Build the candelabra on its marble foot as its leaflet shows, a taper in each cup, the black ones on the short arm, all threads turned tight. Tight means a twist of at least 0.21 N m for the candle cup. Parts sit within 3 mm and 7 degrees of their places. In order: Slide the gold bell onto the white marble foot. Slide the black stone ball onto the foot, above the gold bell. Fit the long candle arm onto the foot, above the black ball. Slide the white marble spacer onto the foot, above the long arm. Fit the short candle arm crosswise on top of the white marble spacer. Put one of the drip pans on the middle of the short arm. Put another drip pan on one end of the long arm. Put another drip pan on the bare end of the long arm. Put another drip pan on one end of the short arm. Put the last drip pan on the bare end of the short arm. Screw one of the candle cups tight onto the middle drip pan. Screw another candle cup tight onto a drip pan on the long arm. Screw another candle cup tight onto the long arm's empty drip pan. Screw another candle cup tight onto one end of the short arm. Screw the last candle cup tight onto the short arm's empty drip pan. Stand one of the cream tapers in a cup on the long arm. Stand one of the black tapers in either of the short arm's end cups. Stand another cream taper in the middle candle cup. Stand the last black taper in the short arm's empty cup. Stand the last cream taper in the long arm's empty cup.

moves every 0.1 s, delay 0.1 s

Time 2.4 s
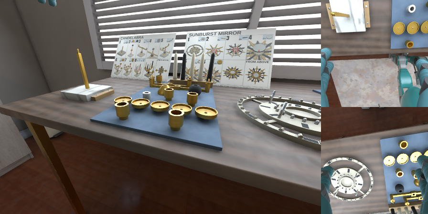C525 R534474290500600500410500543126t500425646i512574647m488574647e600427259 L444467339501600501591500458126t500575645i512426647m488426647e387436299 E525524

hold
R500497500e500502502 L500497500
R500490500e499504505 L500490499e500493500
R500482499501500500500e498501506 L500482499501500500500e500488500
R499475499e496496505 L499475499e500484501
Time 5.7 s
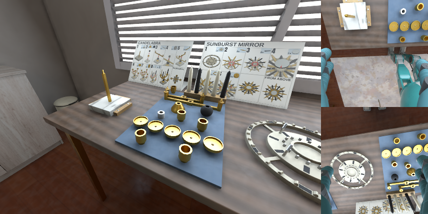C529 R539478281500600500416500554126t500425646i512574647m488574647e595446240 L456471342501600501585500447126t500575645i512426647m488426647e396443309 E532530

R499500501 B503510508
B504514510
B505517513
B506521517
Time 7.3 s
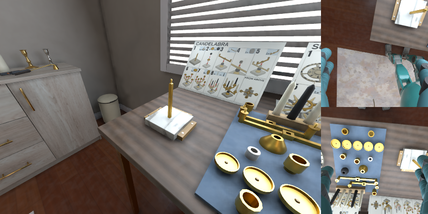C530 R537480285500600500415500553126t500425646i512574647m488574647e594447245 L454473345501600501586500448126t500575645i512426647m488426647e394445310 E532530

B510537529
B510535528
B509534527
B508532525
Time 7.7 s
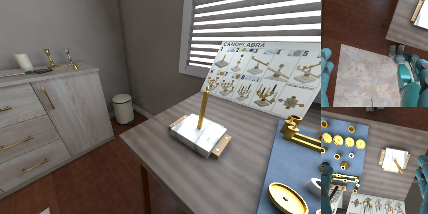C530 R537480285500600500415500553126t500425646i512574647m488574647e595447245 L454472344501600501586500448126t500575645i512426647m488426647e394445310 E532530

B508528523
B508525521
B507523518
B506520515
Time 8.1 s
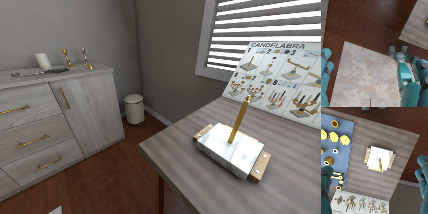C530 R536478286500600500416500554126t500425646i512574647m488574647e593445245 L454471348501600501585500447126t500575645i512426647m488426647e394443314 E532530

B504516513
B503513510
B503509507
B502505504
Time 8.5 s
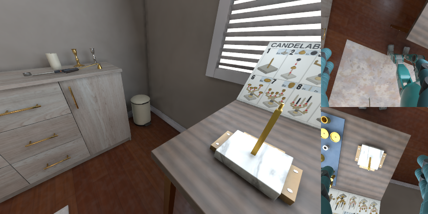C530 R534477285500600500416500554126t500425646i512574647m488574647e591444244 L451470345501600501585500447126t500575645i512426647m488426647e391442311 E532530

hold
hold
hold
hold
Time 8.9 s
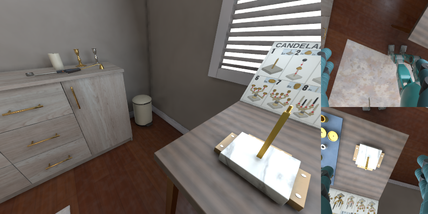C530 R540479280500600500416500554126t500425646i512574647m488574647e597446239 L458472341501600501585500447126t500575645i512426647m488426647e397444307 E532530

hold
E498500
E486500
E461500
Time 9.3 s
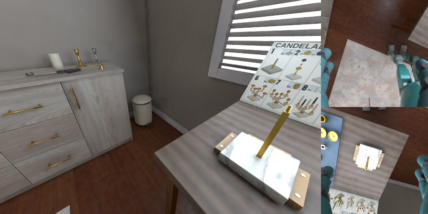C530 R540479280500600500416500554126t500425646i512574647m488574647e597446239 L458472341501600501585500447126t500575645i512426647m488426647e397444307 E532530

E428500
E396500
E371500
E357500
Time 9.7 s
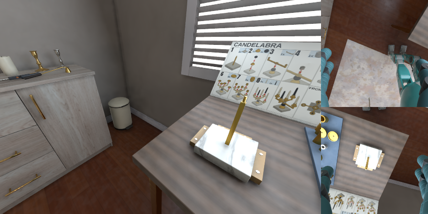C530 R526480287500600500407500538126t500425646i512574647m488574647e589448257 L433473332501600501593500463126t500575645i512426647m488426647e380445288 E517530

E355500
E366500
E388500
E419500
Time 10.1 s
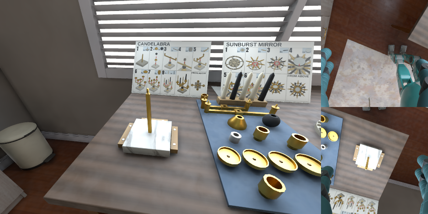C530 R489479292500600500402500478126t500425646i512574647m488574647e558447304 L388472276500600501597500524126t500575645i512426647m488426647e370444209 E482530

E454500
hold
hold
hold
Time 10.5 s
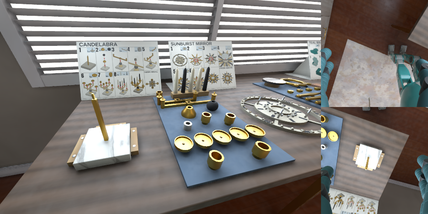C530 R467479285500600500415500447126t500425646i512574647m488574647e527446319 L377472236500600501584500555126t500575645i512426647m488426647e381444167 E467530

hold
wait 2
R503497503500499500500t500506500i500494500m500494500 L501500497
R506497507500497500500t500512500i500488500m500488500e511492502 L501500493
R514509515500496500500t500511500i500489500m500489500e526489507 L503499487
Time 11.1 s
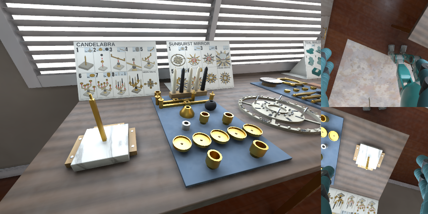C530 R467478285500600500417500444124t500428646i512570647m488570647e527446319 L377472233500600501583500556126t500575645i512426647m488426647e382444165 E466530

R521523524500495500500t500509499i500490499m500490499e539490510 L504499481
R526532529500494500500t500507500i500489500m500489500e543499511 L506499475
R527532530500494500500t500506500i500489500m500489500e541510511 L506497470
R527534530500494500500t500506500i500488500m500488500e538519510 L507499467
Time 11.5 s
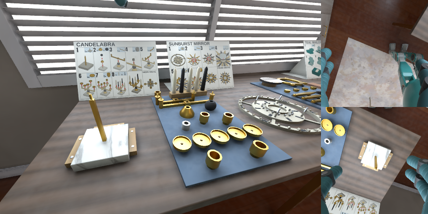C530 R476488296500600500422500438098t500441646i512556647m488556647e541443323 L379471224499600501583500556126t500575645i512426647m488426647e385442156 E466530

R527535531500494500500t500506500i500489500m500489500e537521508 L507499466
R527533531500494500500t500507500i500496500m500496500e537519505 L507498466
R527534530500494500500t500508500i500495500m500495500e535518502 L507499467
R526533530500494500500t500509500i500497500m500497500 L506498466
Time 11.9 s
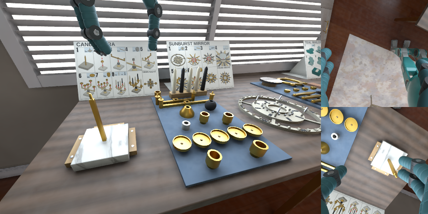C530 R488503309500600500428500431080t500448646i512545647m488545647e558451327 L381471209499600501583500556126t500575645i512426647m488426647e394437141 E466530

R526534530500494500500t500501500i500496500m500496500 L506498466
R527535531500494500500t500511499i500488499m500488499 L507499467
R527533531501494500500t500502500i500499500m500499500 L507498469
R527534531501494500500t500503500i500499500m500499500 L506498473
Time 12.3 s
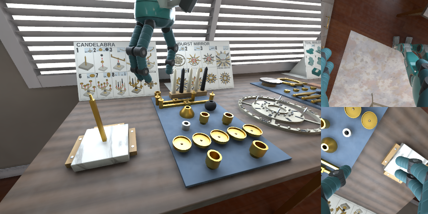C530 R500518322500600499434499425064t500457646i512538646m488538646e572458326 L384470195499600501583500556126t500575645i512426647m488426647e407433128 E466530

R527534531500494500500t500498500i500506500m500506500 L504498478
R527534531500494500500 L502500485
R526534530501494500500i500503500m500503500 L501500491
R526534530501494500500 L501500496
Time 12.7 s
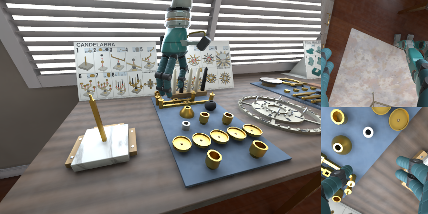C530 R512533336500600499442500419068t500456646i512542646m488542646e583464323 L386470186499600501583500556126t500575645i512426647m488426647e416432121 E466530

R526533530500494500500
R526532529500495500500
R524530527501495500500
R517522520501496501500
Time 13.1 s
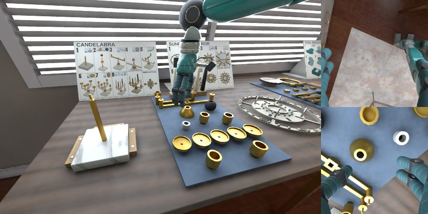C530 R524548348500600499449500414069t500456646i512542647m488542647e589469321 L386470186499600501583500556126t500575645i512426647m488426647e417432120 E466530

R510513512
R505506506501499500500
hold
hold
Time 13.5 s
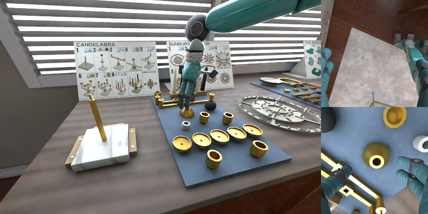C530 R528553353500600500452500412069t500456646i512542647m488542647e590471320 L386470186499600501583500556126t500575645i512426647m488426647e417432120 E466530

hold
R500506498499500500500
R501512497
R502519497
R501522499
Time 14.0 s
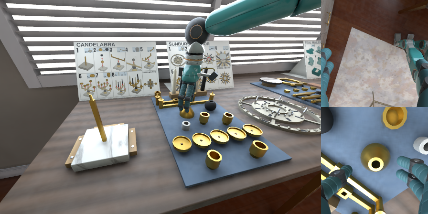C530 R528555352500600499452499412069t500456646i512542647m488542647e590472320 L386470186499600501583500556126t500575645i512426647m488426647e417432120 E466530

R501519499
R500511500
R500507500
R500506500
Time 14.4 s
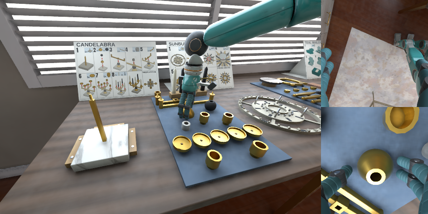C530 R528563352500600499452499412069t500456646i512542647m488542647e589476320 L386470186499600501583500556126t500575645i512426647m488426647e417432120 E466530

hold
R500503500499500500500
hold
hold
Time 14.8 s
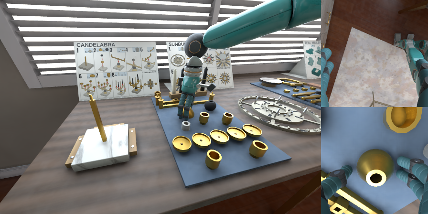C530 R528564352500600499452499412069t500456645i512543647m488543647e589477321 L386470186499600501583500556126t500575645i512426647m488426647e417432120 E466530

R500505499
R500506499
hold
hold
Rt500505500i500496500m500496500
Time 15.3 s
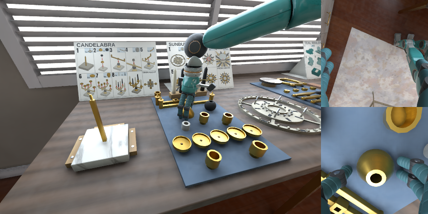C530 R528564352500600499452499412069t500456645i512542646m488542646e589477321 L386470186499600501583500556126t500575645i512426647m488426647e417432121 E466530

Rt500512500i500488500m500488500
hold
Rt500512500i500488500m500488500
Rt500505500i500499500m500500501
Rt500512498i500493499m500493499
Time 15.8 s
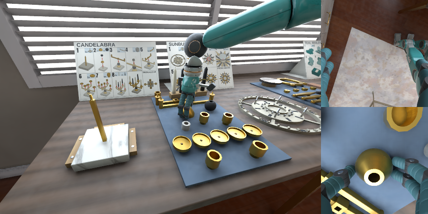C530 R528564352500600500452500412053t500463645i512534646m488533646e589477321 L386470186499600501583500556126t500575645i512426647m488426647e417432121 E466530

R501507499t500524494i500483496m500484496
Rt500533489i500476493m500476493
R501505498t500531490i500476494
R501499498t500533489i500474493m500475493
R501492498
R499481499
R496474498
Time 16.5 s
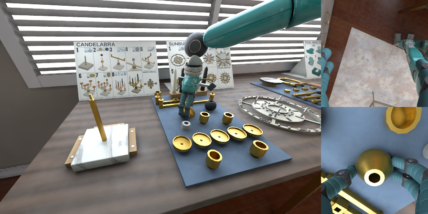C530 R528562352500600499452499412050t500465645i512533646m488532646e589476320 L386470186499600501583500556126t500575645i512426647m488426647e417432120 E466530

R483473491500501500500e495487503
R468473483
R460474479500501500500
R459475478500502500500
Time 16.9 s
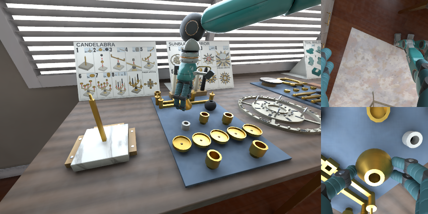C530 R521551348500600499451499413050t500465645i512533646m488532646e587471322 L386470186499600501583500556126t500575645i512426647m488426647e417432120 E466530

R459475478
R458474477500501500500
R458474477500501500500
R458475477499501500500e463493506
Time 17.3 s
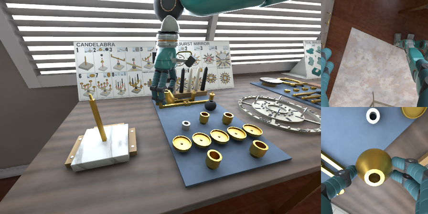C530 R503540339499600500449499414050t500465645i512533646m488532646e575471325 L386470186499600501583500556126t500575645i512426647m488426647e417432120 E466530

R458475478499502500500
R458475478
R459475478500501500500
R459475478500501500500
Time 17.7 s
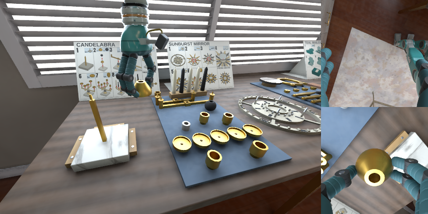C530 R484529329499600499447499415050t500465645i512533646m488532646e559468327 L386470186499600501583500556126t500575645i512426647m488426647e417432120 E466530

R458474477500502500500
R458476477
R459482479501501500500
R463490481501501500500e462492489
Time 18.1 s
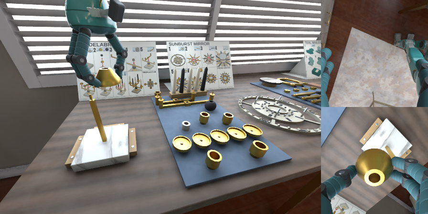C530 R466518319500600499445499416050t500465645i512533646m488532646e540464326 L386470186499600501583500556126t500575645i512426647m488426647e417432120 E466530

R475502487500501500500
R488509493
R496509498
hold
